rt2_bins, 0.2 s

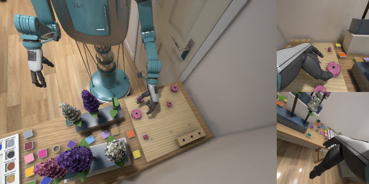R 416 -162 172, 0 0 -100, 100 0 0, 96, tips 15 -12 123, 21 106 124, 4 106 125. L 496 326 73, 46 -46 -76, -71 -71 0, 44, tips 15 -7 124, 15 -87 126, 6 -43 74. Base. Camera 751 249 761, -45 6 -89, -7 99 10

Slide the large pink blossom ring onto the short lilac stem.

0 128 128 128 128 128 128 0 128 128 128 128 128 128 128 128 128 135 118 118 128 128 128 139 128 128 128 128 128 128 128 128 128 128 128 128
